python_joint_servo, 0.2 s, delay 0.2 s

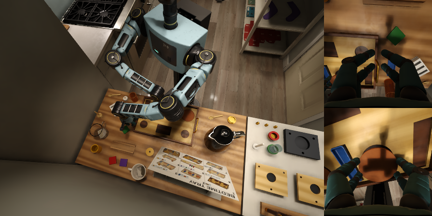R joints 77 -6 -112 95 -105 71 0, 281 100 54, 0 -1 -100, 27 -96 1, 76, tips 19 -45 131, 19 46 131, -19 45 131, -19 -45 131. L joints 91 15 -115 78 -83 66 5, 503 50 105, 0 0 -100, 55 -83 0, 12, tips 19 14 131, 19 -14 131, -19 -14 131, -19 15 131. Torso joints 764. Base. Camera 511 470 1035, -22 -34 -92, -71 70 -9
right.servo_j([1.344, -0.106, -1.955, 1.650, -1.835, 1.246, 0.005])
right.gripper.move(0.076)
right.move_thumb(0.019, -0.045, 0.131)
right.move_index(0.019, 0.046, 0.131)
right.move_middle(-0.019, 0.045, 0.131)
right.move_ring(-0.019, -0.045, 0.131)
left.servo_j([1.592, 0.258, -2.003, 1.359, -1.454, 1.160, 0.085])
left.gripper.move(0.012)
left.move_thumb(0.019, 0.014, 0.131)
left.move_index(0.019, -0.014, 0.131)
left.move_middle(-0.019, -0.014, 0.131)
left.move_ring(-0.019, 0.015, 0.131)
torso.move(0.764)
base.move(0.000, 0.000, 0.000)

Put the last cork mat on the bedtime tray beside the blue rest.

right.servo_j([1.328, -0.112, -1.969, 1.634, -1.852, 1.230, 0.007])
right.gripper.move(0.061)
right.move_thumb(0.019, -0.032, 0.131)
right.move_index(0.020, 0.024, 0.130)
right.move_middle(-0.018, 0.024, 0.130)
right.move_ring(-0.018, -0.024, 0.130)
left.servo_j([1.592, 0.259, -2.003, 1.360, -1.454, 1.159, 0.085])
left.move_thumb(0.019, 0.015, 0.131)
left.move_ring(-0.019, 0.014, 0.131)
